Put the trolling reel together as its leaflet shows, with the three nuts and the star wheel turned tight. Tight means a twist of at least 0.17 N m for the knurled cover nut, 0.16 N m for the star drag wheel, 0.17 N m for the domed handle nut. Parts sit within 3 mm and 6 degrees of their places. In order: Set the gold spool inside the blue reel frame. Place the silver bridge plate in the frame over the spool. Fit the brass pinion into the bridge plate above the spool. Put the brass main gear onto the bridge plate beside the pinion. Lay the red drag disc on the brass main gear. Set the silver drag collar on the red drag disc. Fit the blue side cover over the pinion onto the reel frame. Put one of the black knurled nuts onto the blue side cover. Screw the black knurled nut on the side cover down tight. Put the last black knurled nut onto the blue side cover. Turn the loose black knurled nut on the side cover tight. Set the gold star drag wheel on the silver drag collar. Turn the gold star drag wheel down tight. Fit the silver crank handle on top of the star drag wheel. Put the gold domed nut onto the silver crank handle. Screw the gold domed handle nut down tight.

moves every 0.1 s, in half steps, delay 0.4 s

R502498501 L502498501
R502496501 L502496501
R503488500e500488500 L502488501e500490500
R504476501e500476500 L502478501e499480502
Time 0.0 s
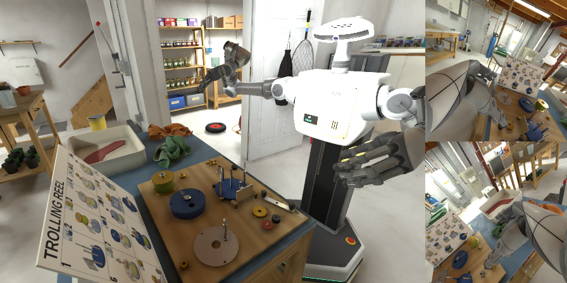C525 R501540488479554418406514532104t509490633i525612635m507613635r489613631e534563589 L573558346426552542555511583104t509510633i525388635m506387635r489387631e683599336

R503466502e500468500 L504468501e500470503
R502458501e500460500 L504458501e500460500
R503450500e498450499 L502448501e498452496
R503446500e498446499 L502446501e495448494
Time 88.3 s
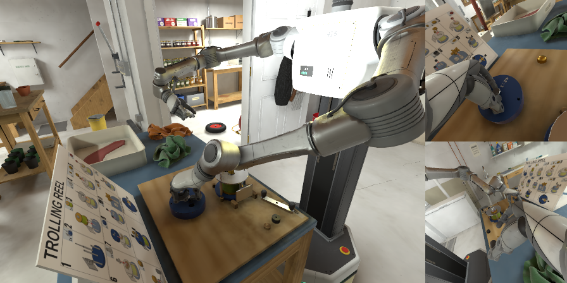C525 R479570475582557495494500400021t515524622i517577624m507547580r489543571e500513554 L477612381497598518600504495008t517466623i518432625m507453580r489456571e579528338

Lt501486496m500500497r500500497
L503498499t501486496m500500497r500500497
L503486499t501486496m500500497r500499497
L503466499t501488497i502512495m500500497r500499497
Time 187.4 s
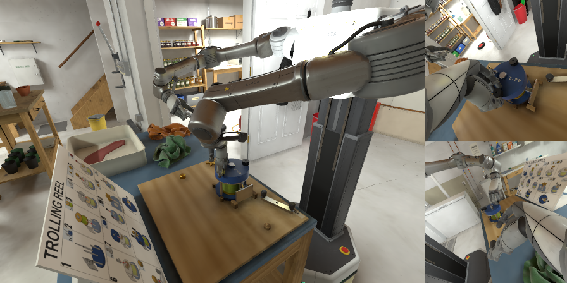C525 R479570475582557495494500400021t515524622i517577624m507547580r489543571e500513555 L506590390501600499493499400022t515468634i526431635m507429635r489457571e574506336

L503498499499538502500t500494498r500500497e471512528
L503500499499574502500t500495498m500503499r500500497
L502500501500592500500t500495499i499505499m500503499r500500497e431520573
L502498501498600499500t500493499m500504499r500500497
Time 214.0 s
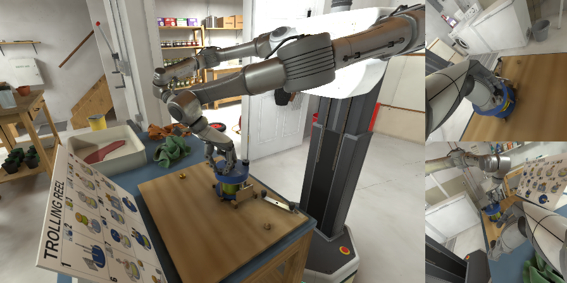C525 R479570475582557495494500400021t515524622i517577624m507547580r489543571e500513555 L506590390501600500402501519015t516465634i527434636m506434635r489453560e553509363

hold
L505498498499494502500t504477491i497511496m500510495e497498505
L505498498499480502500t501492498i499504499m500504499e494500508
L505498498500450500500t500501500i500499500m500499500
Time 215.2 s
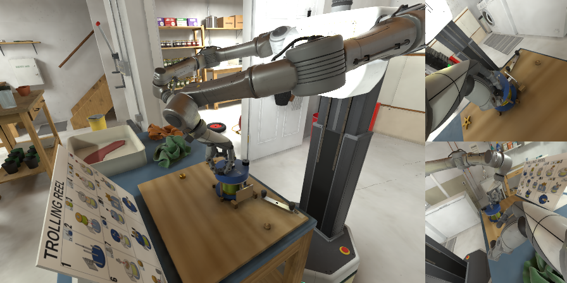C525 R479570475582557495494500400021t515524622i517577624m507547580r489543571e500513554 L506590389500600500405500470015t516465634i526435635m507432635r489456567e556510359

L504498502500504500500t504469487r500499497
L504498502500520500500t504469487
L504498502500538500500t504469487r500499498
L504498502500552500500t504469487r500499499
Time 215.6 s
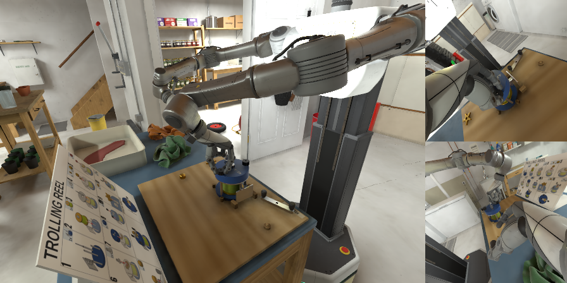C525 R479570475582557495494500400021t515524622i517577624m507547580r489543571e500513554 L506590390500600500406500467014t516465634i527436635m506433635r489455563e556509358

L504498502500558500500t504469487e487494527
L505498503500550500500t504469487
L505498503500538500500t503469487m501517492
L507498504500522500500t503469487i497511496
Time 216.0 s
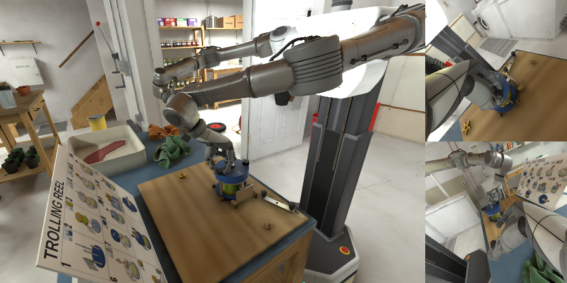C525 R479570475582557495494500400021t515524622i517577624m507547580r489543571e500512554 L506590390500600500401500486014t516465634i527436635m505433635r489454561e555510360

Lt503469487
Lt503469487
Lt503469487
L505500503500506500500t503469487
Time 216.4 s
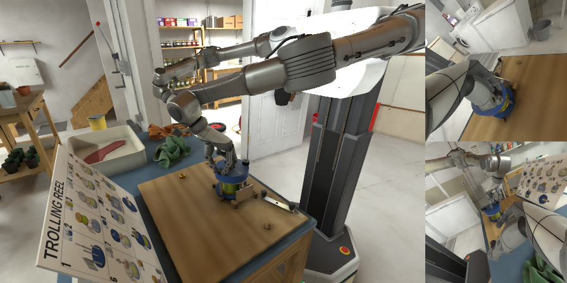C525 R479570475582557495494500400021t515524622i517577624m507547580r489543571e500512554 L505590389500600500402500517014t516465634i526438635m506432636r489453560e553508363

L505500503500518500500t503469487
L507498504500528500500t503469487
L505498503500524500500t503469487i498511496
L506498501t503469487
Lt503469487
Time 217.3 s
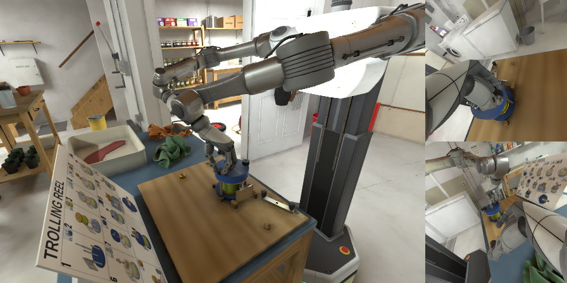C525 R479570475582557495494500400021t515524622i517577624m507547580r489543571e500512555 L506590390500600500405500532014t516465634i526436635m506432636r489453560e553508364

Rt499498503i499504504 Lt503469487
Rt497489510i498515511 Lt503469487
Rt495476512i499527511 Lt503469487
Rt495471507i501528505 Lt503469487i498511496
Rt496477501i501516500 Lt503469487
Ri501508499 Lt503469487
Rt499495499 Lt503469487
Lt503469487
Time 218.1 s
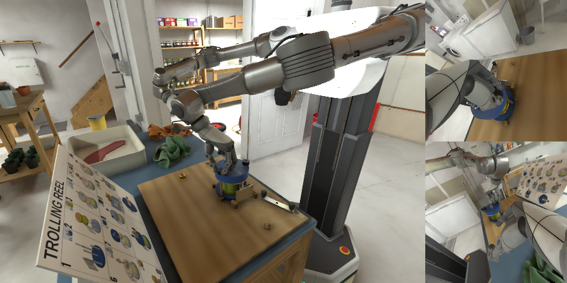C525 R479570475582557495494500400041t513513632i515594635m507547580r489543571e500512554 L506590390500600500405500532014t516465634i526436635m506432636r489453560e553508364

Lt503469487
Rt501505501i500493501 Lt501480494i498506498m500511496
Rt501509501i500490501 Lt500497499i500501499m500502499
Rt502511501i500488501 Lt500501500i500499500m500499500
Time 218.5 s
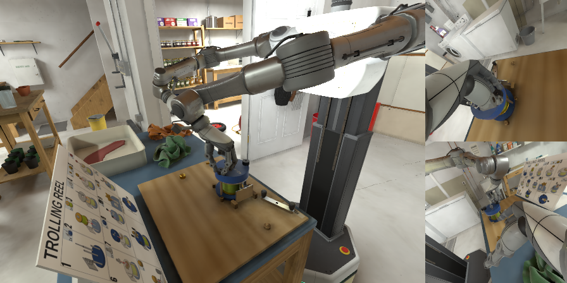C525 R479570475582557495494500400072t509491633i516612634m507547580r489543571e500512554 L506590390500600500405500532014t516465634i527436635m506433635r489453560e553508364

Rt502511500i500490500
Rt502510500i500490500 Lt500499499i500499500m500499500
Rt502510500i500489500 Lt500499499i500499500m500499500
Rt502510500i500489500 Lt500502499i500495500m500496500
Rt502510500i500489500 Lt499505500i500492500m500493500r500502504
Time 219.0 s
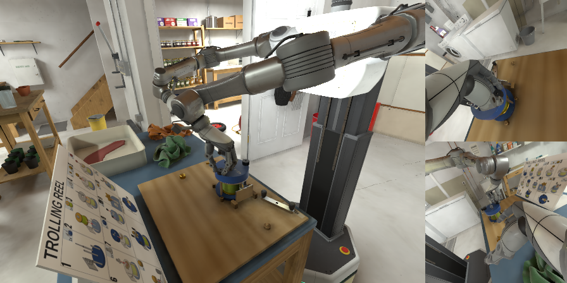C525 R479570475582557495494500400059t510499634i516602635m507547580r489543571e500512554 L506590390500600500405500532017t516467635i527436635m506432636r489453560e553508363

Rt502510500i500489500 Li499493500m500495500r500503507
Rt502509500i500495500 Lm500499500r500503507
Rt501503500 Lt500501500r500501506
Rt499502500i500493499m500500499r500500499 Lt500499500r500500504
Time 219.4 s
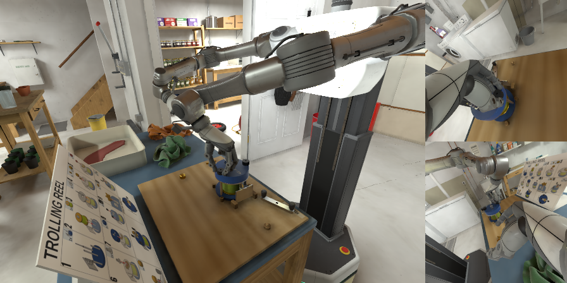C525 R479570475582557495494500400040t512511634i516588636m507547580r489543571e500512554 L506590390500600500406501533021t515469634i527434635m506430636r489453560e553508363

Rt500497500i500499500m500500501r500501500 Lr500500503
Rt500501500i500499500r500500501
Rt500503500i500498500m500500501r500500501
Rt501513498i501488498m500500497r500500498
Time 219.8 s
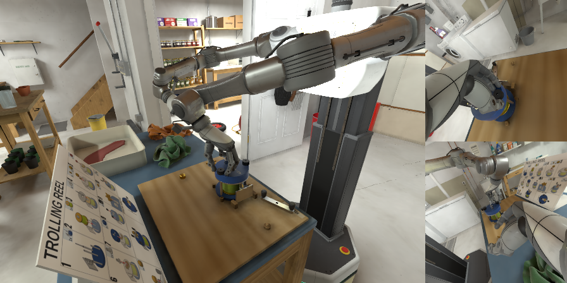C525 R479570475582557495494500400025t514522634i517580636m507547580r489543571e500512554 L506590390500600500406501533031t515473634i526427635m506426636r489457568e553508364

Rt500502500i499500500m500500499r500500499
Rt500499500
Ri499507501m500500502r500500501
hold
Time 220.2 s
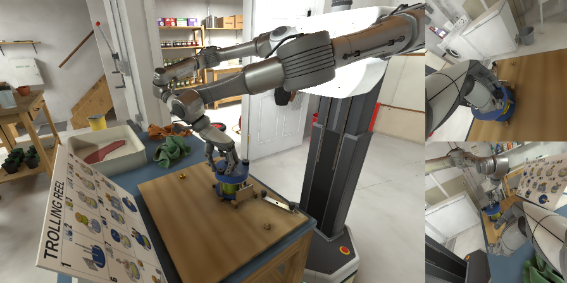C525 R479570475582557495494500400024t514522634i517577635m507547581r489543572e500512554 L506590390500600500406501533030t515472634i526427635m506426636r489457571e553508364

hold
hold
hold
L503496499
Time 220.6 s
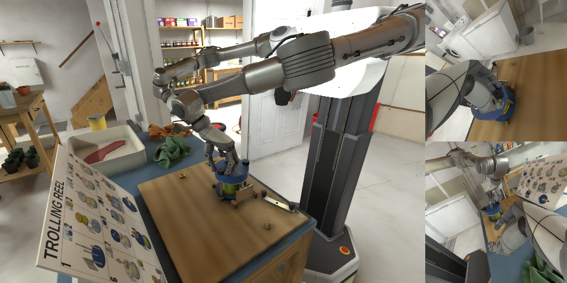C525 R479570475582557495494500400021t514524634i516577635m507547580r489544571e500512554 L506590390500600500406501533030t515472634i526427635m506426636r489457571e553508364

L504490497e495488506
L506478496e494470504
L510470494t500503500i500497500m501497500e499460497
L514468485499496502500e504470487
L519474480497488501500e509484482
L514484485496476500500e508494488
L512492488493468501500e502500496
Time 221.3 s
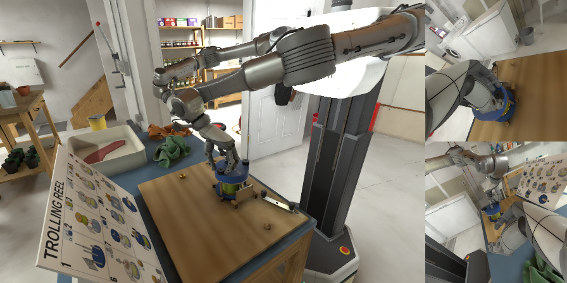C525 R479570475582557495494500400022t514524634i516577635m507547580r489544571e500513554 L506588390500600500406500533030t515472634i526427635m506427636r489457571e553504363

L513496486493466501500e503500495
L517494484493468501500
L521492479493466501500
L523492476494466499500
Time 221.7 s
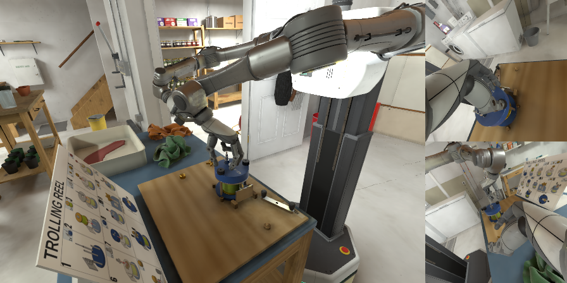C525 R479570475582557495494500400022t514524634i516577635m507547580r489544571e500513554 L509583386499600497403500524035t514475634i526424635m507424636r489457571e554499359

L521494475492466498500
L521494475492466498500
L520492477492466498500
Re495504491 L521492475492466498500e512494484
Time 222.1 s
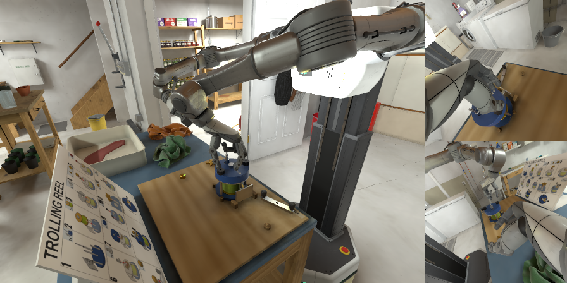C525 R479570475582557495494500400022t514524634i516577635m507547580r489544571e500512554 L512582383500600491400500498035t514475634i526424635m507424636r489457571e557498355

L521492475493466496500e512494484
L521492475493466496500e512494484
L519492474493466496500
L519492474494466495500
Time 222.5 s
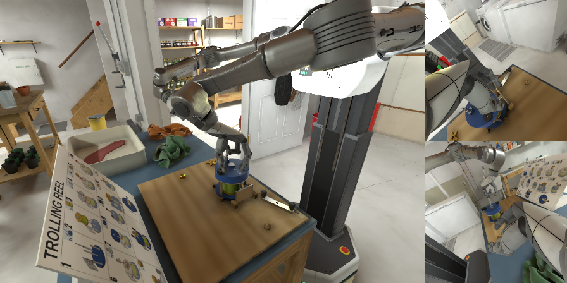C525 R479570475582557495494500400022t514524634i516577635m507547580r489544571e500512554 L516580377504599485404500472035t514475634i526424635m507424636r489457571e561497350

L521494475494466495500
L520494477494466495500
L519492474495466496500
L519492474495466496500
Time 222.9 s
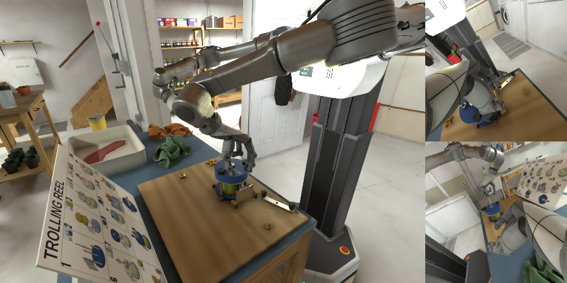C525 R479570475582557495494500400022t514524634i516577635m507547580r489544571e500512554 L520579371512597481416500445035t514475634i526424635m507424636r489457571e566494344

L521494475495464493500e516496486
L522494473495466493500
L519492474496466494500
L520494472497466492500
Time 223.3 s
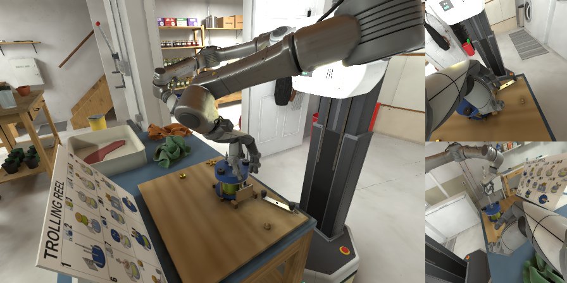C525 R479570475582557495494500400022t514524634i516577635m507547580r489544571e500512554 L524578366520596481431500428035t514475634i526424635m507424636r489457571e569494340

L520494472497466492500
L520494472497466492500
L520494472499466493500e520496485
R506502496501500503500 L522494473499466493500
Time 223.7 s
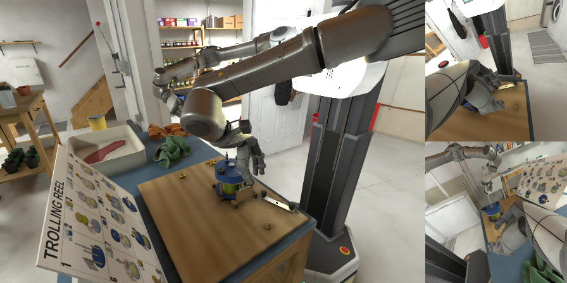C525 R479570475582557495494500400022t514524634i516577635m507547580r489544571e500512554 L528576360529594484453500412035t514475634i526424635m507424636r489457571e575492335

R510510489501498512500 L520492472499466493500
R516520481501496521500 L520492472499466493500
R522530473499494529500 L522492473500466491500
R527536468499494533500 L522494473500464491500
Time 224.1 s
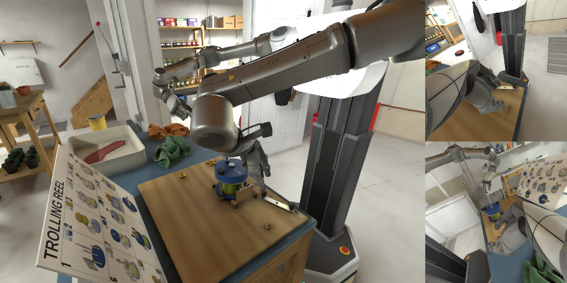C525 R479570475582557495494500400022t514524634i516577635m507547580r489544571e500512554 L532575355539592491477500403035t514475634i526424635m507424636r489457571e580491330

R527538467500494536500 L521494470502464492500e528500485
R527538467499494538500 L521494470502466492500e527498486
R527538468499494538500 L522494473502466492500e534512481
R527540471499494535500 L522494473504466493500e544520479
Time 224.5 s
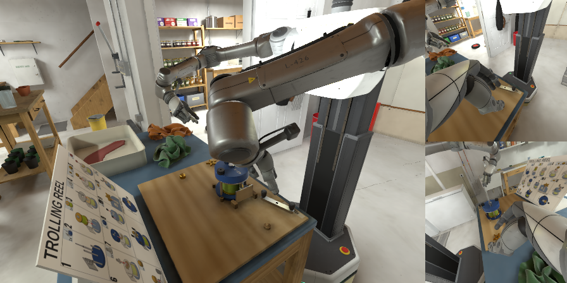C525 R481575471573568498497500400022t514524634i516577635m507547580r489544571e501512555 L537574349545589501503500400035t514475634i526424635m507424636r489457571e588490325

R528540469499494535500 L522494473504466493500e545522480
R527540468498494537500 L522492473504466493500e546516483
R528540469496494536500 L522494473504466493500e547514485
R527540471496494536500 L522494473505466494500e543514485
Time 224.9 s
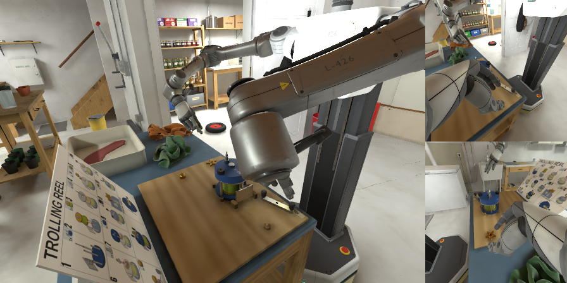C525 R486585464552585501502500400022t514524634i516577635m507547580r489544571e501511557 L541573343549586515530500405035t514475634i526424635m507424636r489457571e596490321

R527542471496494536500e497510492 L522494473505466494500e547516485
R527538473495494533500e504538491 L522492473504466495500e550516489
R522532477496494527500e509550495 L525494472505466494500e550514489
R516524486497498521500e508540497 L523494476507466495500e547510490
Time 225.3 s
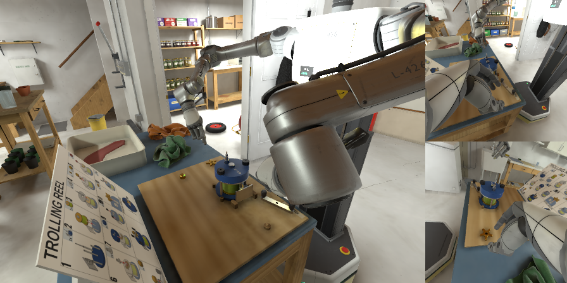C525 R490595457528596502507500400022t514524634i516577635m507547580r489544571e501512556 L545571337548583530554500416035t514475634i526424635m507424636r489457571e608493316

R508512493e504522497 L519494480506472496500e541510493
R504504500498500504500e502512496 L514496485504480497500e529512496
R501500503 L507496495501490498500
hold
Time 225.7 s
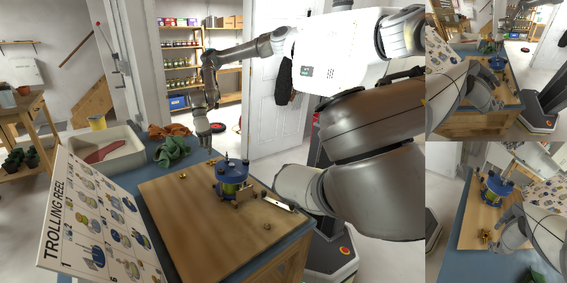C525 R495603451505600501512500401022t514524634i516577635m507547580r489544571e502518555 L549570332542579545574500432035t514475634i526424635m507424636r489457571e620495313

hold
L501498503
hold
R501498503 L501498503
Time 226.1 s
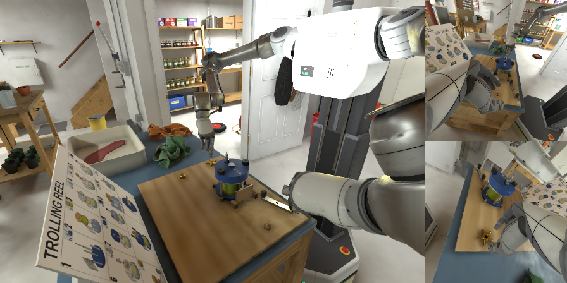C525 R495605449500600500512500401022t514524634i516577635m507547580r489544571e503521555 L552569328536576554584500445035t514475634i526424635m507424636r489457571e628496312

L500498504
hold
hold
hold
R508510497
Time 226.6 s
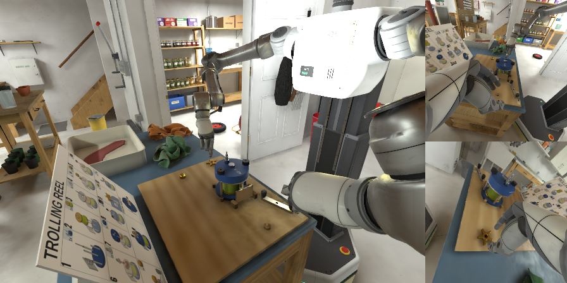C525 R495605450500600500512500401022t514524634i516577635m507547580r489544571e503521555 L552569328536576554583500445035t514475634i526424635m507424636r489457571e628496312

R514524494
R516534494502500501500
R514536494t500502500i500498500
R511534496t501505500i500495500
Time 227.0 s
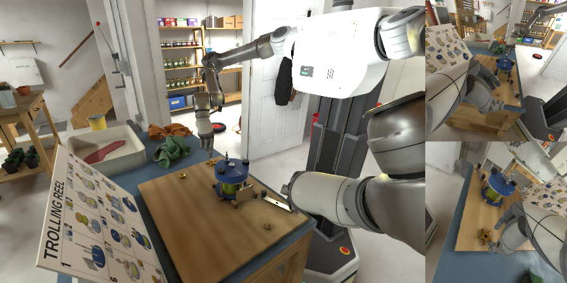C525 R495605450500600500512500401022t514524634i516577635m507547580r489544571e503521555 L552569329536576554583500445035t514475634i526424635m507424636r489457571e627496312

R505528498t501508500i500491500
R504516502t502510500i501489500
R501504503500500500500t501505501i500497500
Rt500504499i500494498m500500499r500500499
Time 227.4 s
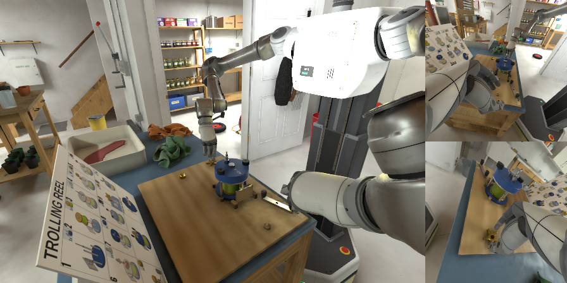C525 R498613448500600501512501401021t514525634i516577636m507547580r489544571e504527553 L552569329536576554583500445035t514475634i526424635m507424636r489457571e627496312

Rt500508497i501490496m500500497r500500497
Rt501511496i502487496m500500496
Rt501511497i502489497r500500497
Rt500508498i501494499m500500497r500500497
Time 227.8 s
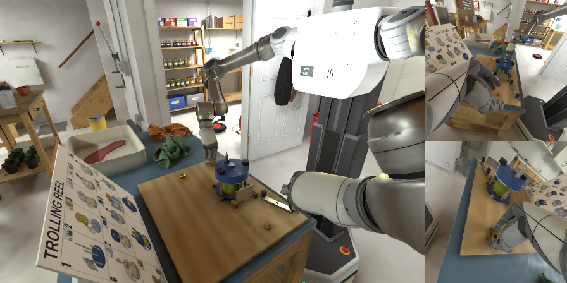C525 R498616448500600501512501401009t516533635i517569636m507547580r489544571e504530552 L552569329536576554583500445035t514475634i526424635m507424636r489457571e627496312

Rt500504499i500497499m500500497r500500497
R502496501t500504499i500497499m500500497r500500497
R502484501t500504499m500500497r500501497
R503468499t500505499m500500497
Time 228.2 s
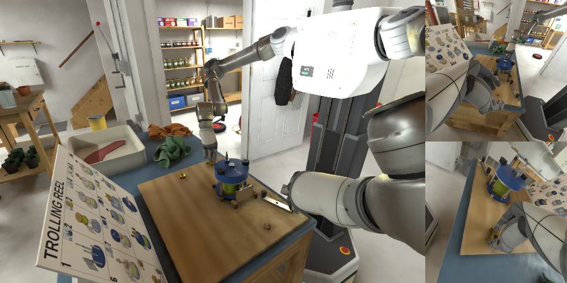C525 R498616448500600501512501401008t516533634i517567635m507547577r489544568e504530552 L552569329536576554583500445035t514475634i526424635m507424636r489457571e627496312

R506444492
R509424482500498500500
R514416467500492500500t500505499i501495499r500501500
R521418452500486500500t500504499m500501499
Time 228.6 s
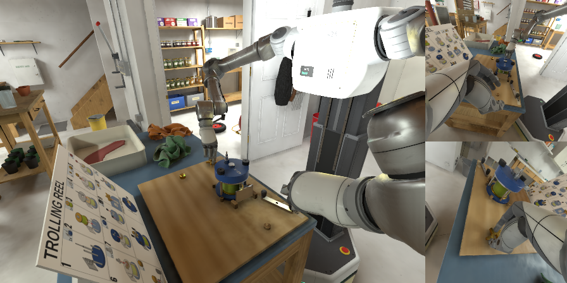C525 R498613448500600501512501401009t516533634i517568635m507547573r489544564e504529552 L552569329536576554583500445035t514475634i526424635m507424636r489457571e627496312

R526426437500482500500t500505499m500501500
R529434427500480500500t500505499i500496499 L501498503
R531438424500480500500t500505499
R531440422498480499500t500505499
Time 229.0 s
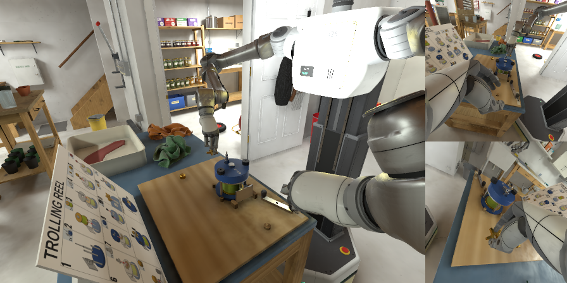C525 R501597442500600500516500401008t516533634i517568635m507547571r489545563e501522551 L552569329536576554583500445035t514475634i526424635m507424636r489457571e627496312

R530442425498482499500t500505499i501495499
R530446430498482499500t500503499i501496499e482468418
R525460439500484500500t500503499i501496499m500500499r500500499
R521478452500486500500t499498501i499502501m499499509r500498508
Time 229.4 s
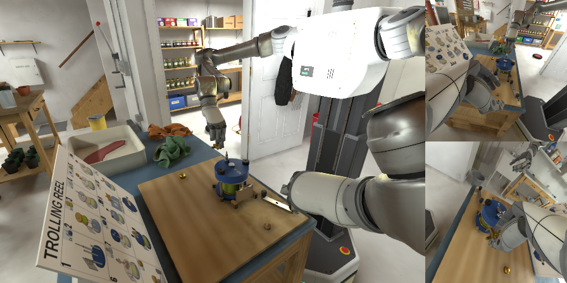C525 R506583425500600500531501405007t516534634i517566635m507548571r489546563e494515537 L552569329536576554583500445035t514475634i526424635m507424636r489457571e627496312

R513500473t500499502i499502502
R505518489t499497502i499503502
R503516499t500503499i500497499m500500502
R501506503t500501500i500499500m500500501
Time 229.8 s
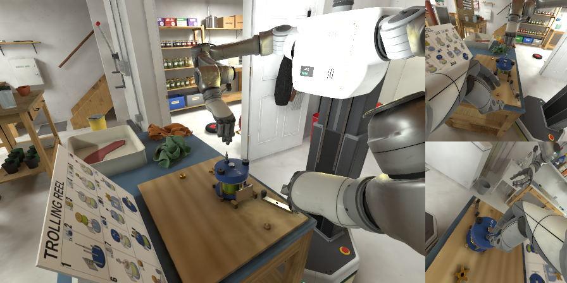C525 R512574410500600500543501410000t517539632i518561634m507548571r489546563e490509520 L552569328536576554583500445035t514475634i526424635m507424636r489457571e628496312

R501500503t500501500
hold
hold
R500490504
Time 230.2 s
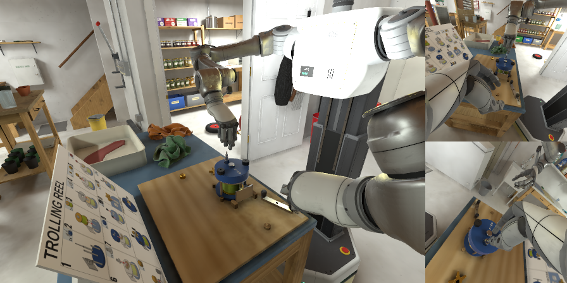C525 R513576407500600500545500411001t516538634i517563635m506547580r489544571e490511515 L552569329536576554583500445035t514475634i526424635m507424636r489457571e628496312

R499480506
R492478516500496500500t499496500i499504500
R480488528500490500500t499493500i499507500
R468506542500484500500t498490500i499510500
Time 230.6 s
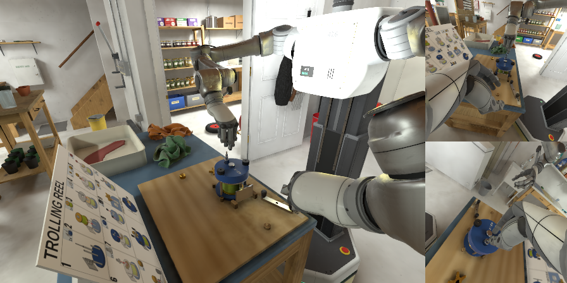C525 R513576407500600500545500411001t516538634i517563636m506547580r489544571e490511515 L552569329536576554583500445035t514475634i526424635m507424636r489457571e628496312

R458524553500480500500t498490500i499511500
R454540558500478500500i500508500
R452550561500474500500
R458562553500478500500
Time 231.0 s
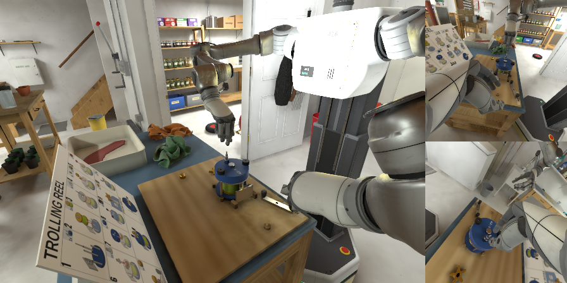C525 R510573411500600500549500413008t516533634i516568636m506547581r489544571e490508518 L552569329536576554583500445035t514475634i526424635m507424636r489457571e628496312

R466574541500486500500
R479578530502492501500e507540495
R489576519e507536490
R496562509
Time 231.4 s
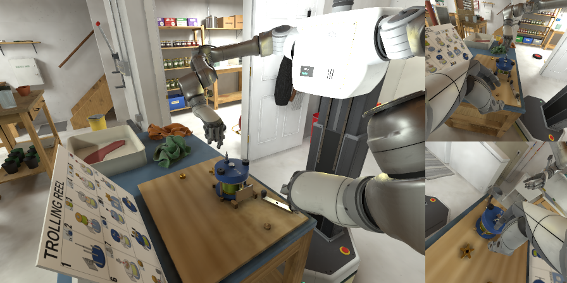C525 R499585425500600499565499424021t514525634i517577636m506547581r489544571e492513526 L552569329536576554583500445035t514475634i526424635m507424636r489457571e628496312

R499542506
R501522503
R502508501
hold
